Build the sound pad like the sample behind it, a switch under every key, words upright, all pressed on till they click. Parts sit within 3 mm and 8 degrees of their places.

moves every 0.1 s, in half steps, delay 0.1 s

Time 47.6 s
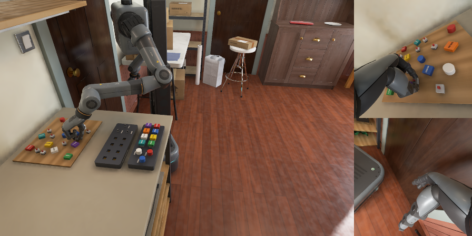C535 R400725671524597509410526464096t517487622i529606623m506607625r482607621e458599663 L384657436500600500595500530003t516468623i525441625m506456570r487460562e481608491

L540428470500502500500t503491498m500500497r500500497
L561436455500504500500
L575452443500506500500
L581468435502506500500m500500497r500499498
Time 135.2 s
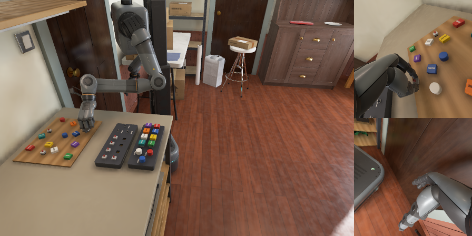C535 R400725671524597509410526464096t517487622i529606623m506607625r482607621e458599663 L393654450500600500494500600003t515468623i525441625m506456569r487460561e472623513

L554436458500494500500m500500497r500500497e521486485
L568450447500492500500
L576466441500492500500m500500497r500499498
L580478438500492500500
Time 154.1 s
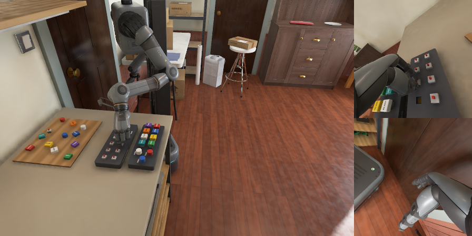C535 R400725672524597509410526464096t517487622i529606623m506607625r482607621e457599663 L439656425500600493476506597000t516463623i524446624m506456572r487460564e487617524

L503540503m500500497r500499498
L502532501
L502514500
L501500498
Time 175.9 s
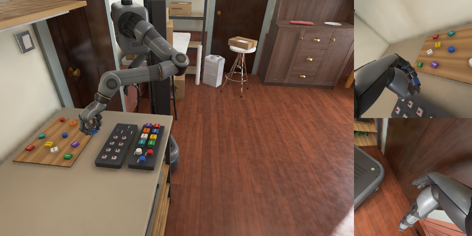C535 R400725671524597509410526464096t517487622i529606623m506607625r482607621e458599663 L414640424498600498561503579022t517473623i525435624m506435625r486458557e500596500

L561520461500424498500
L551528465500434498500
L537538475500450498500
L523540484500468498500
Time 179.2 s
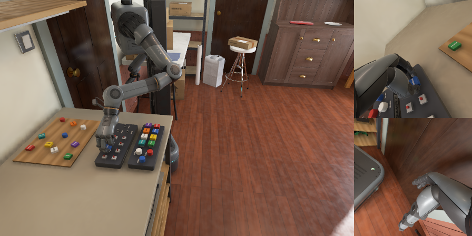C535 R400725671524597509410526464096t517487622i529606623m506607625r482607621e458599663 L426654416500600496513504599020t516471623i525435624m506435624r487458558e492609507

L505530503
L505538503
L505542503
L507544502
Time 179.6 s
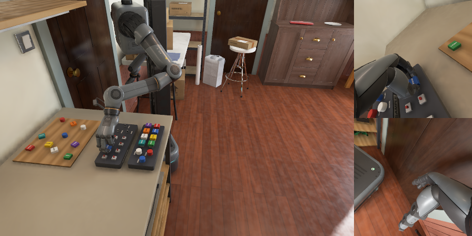C535 R400725672524597509410526464096t517487622i529606623m506607625r482607621e457599663 L426654416499600495513505599020t516471623i525435624m506435624r486458557e492609507

L507542502
L504528501
L502516500e503494497
L502512500
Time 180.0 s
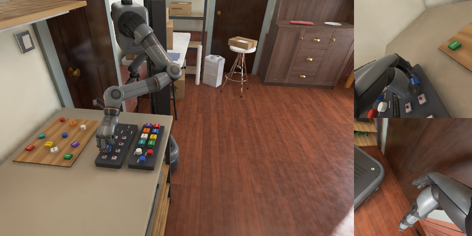C535 R400725672524597509410526464096t517487622i529606623m506607625r482607621e457599663 L426654416500600496513504599020t516471623i525435624m506435624r486458557e492609507

L502510500
hold
L502510501
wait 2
L502504500t503473490i499514496m500513495
L502498500t500499500i500501500m500501500
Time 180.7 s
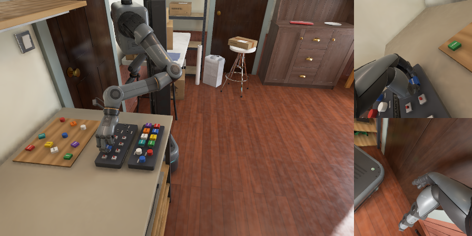C535 R400725671524597509410526464096t517487622i529606623m506607625r482607621e457599663 L426654416500600496513504599020t516471623i525435624m506435624r486458557e492608507

L500486500t500501500i500499500m500499500
L494470501500504500500t500501500i500499500m500499500
L468452505500520500500t500501499i500498499m500499499
L439448512500536500500t500503500i500497500m500497500r500500501
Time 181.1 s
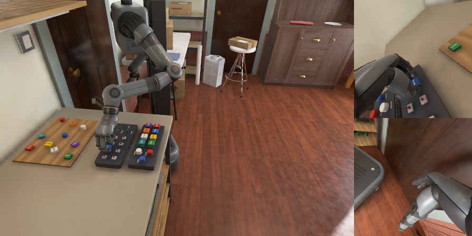C535 R400725671524597509410526464096t517487622i529606623m506607625r482607621e457599663 L425650416500600497515503599024t516473623i525433625m506433624r486458557e493607504

L412460517498550500500t500508500i501492500m500492500r500501505
L397474518498560500500t501507500i501495500m500494500
L392484520499564502500t501504500m500496500r500501505
L392492520499566502500i500499500r500501505
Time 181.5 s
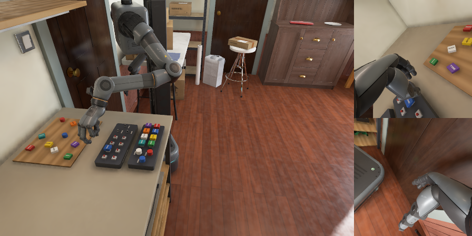C535 R400725671524597509410526464096t517487622i529606623m506607625r482607621e457599663 L405642419498600496552504585037t516480623i526427624m506427624r487459561e491602494

L392496520499566502500r500501505
L390500520499564502500
L389508518499564502500
L391514518499564504500
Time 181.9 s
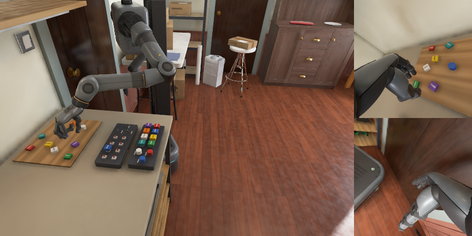C535 R400725671524597509410526464096t517487622i529606623m506607625r482607621e457599663 L381641424496600497586505551037t517480623i526427625m506426624r487460566e481596479

L397520516501562504500
L407526514500556502500
L425532512499546502500
L445536509499534504500
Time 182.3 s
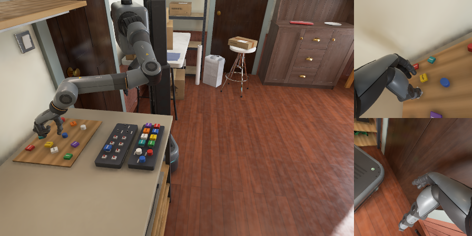C535 R400725671524597509410526464096t517487622i529606623m506607625r482607621e457599663 L360646427493600499599507509037t517480623i526427625m506426624r487460566e464594469

L468534505500518502500
L486524501500508500500
L496514501
hold
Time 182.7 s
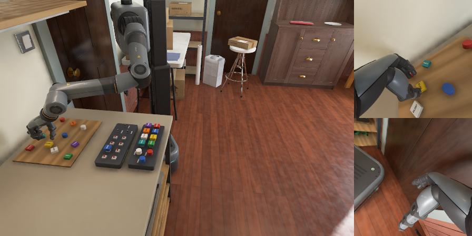C535 R400725671524597509410526464096t517487622i529606623m506607625r482607621e457599663 L354653428493600500600507496037t517480623i526427625m506426624r487460566e458596469

hold
hold
L500510498
L500522498
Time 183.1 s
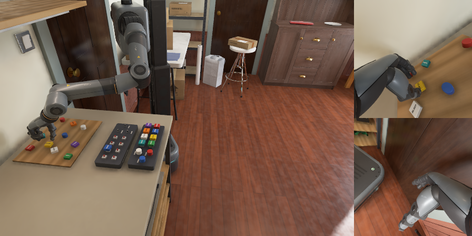C535 R400725671524597509410526464096t517487622i529606623m506607625r482607621e457599663 L354654428492600500600508496037t517480623i526427625m506426624r487460566e458596469

L500530498500498502500
L500528498
L500522500
L500514500
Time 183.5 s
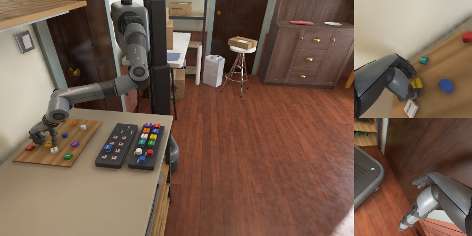C535 R400725671524597509410526464096t517487622i529606623m506607625r482607621e457599663 L354659428491600500600509497037t517480623i526427625m506426624r487460566e457599470

hold
L500502500
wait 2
Lt500495500i499505500m500505500
Lt500490500i499510500m500510500
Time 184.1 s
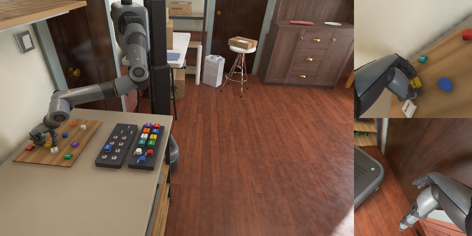C535 R400725671524597509410526464096t517487622i529606623m506607625r482607621e457599663 L354660428491600500600509497036t517480623i526427625m506427624r487460566e456599470

Lt500498500i500501500m500501500
Lt501494499i500503499m500502499r500500498
Lt501500500i500502500m500501500r500500501
Lt501494499i500506499m500505499r500500499
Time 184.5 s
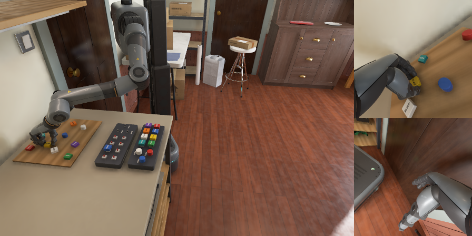C535 R400725671524597509410526464096t517487622i529606623m506607625r482607621e457599663 L354660428491600500600509497026t517474623i525432624m506432624r487460566e456599470

Lt501491498i499507499m500506499r500500497
Lt501488497r500500497
L500492500i500506499m500505499r500500497
L500480500r500500497
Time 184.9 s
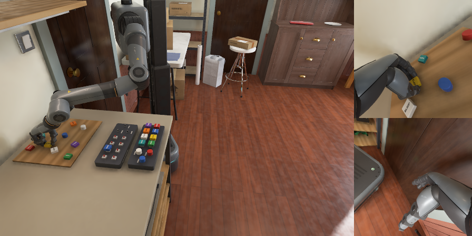C535 R400725671524597509410526464096t517487622i529606623m506607625r482607621e457599663 L354660428491600500600509497023t517473623i525434625m506434624r487460563e457599470

L510460500500498500500
L529440501500496500500t500489498i499507498r500500497
L551434500500488500500
L576442500500480500500r500499497
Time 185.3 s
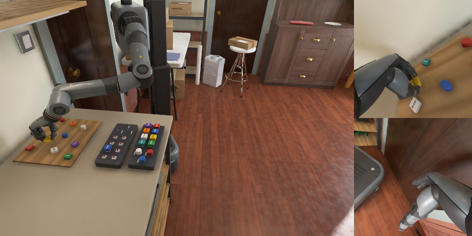C535 R400725671524597509410526464096t517487622i529606623m506607625r482607621e457599663 L360649428491600500600509502023t516473623i525434625m506434624r487460560e465594470

L592456499502472500500
L598468499502466500500
L600478499500458500500t502488497r500499498
L602486498500450500500
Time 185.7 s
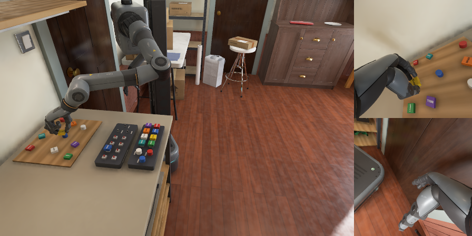C535 R400725671524597509410526464096t517487622i529606623m506607625r482607621e457599663 L381641427492600498596509527023t516473623i525434624m506434624r487458557e485589478

L604492498502442500500
L606496497502436500500
L606502497500428500500
L606506497500422500500
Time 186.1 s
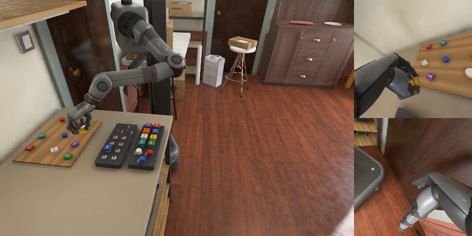C535 R400725671524597509410526464096t517487622i529606623m506607625r482607621e457599663 L403639427493600495573509568023t517473623i525434625m506434624r487458556e499595497

L600512497500420500500
L590520497500422498500
L573530497501432498500
L553536498502448500500
